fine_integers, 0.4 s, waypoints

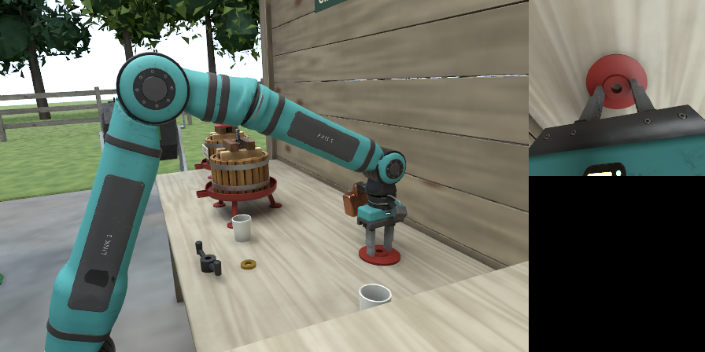R 747 -252 20, 0 0 -100, -97 26 0, 45. Camera 2 -716 457, 61 75 -26, 77 -64 -5
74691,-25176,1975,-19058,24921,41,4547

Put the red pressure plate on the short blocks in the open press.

74654,-24718,3991,-19085,24990,15,3547
